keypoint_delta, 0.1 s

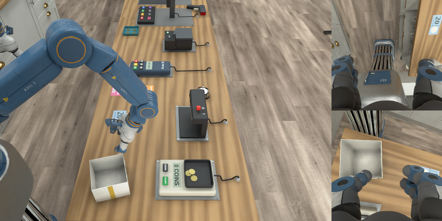R -179 773 610, -54 84 1, -16 -12 98, 54, tips 0 -39 116, 15 38 117, -15 38 117. L -590 580 826, 0 100 0, 100 0 0, 115, tips 0 72 116, 15 -71 117, -15 -71 117. Camera 964, 0 71 70, 100 0 0

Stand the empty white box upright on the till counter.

done
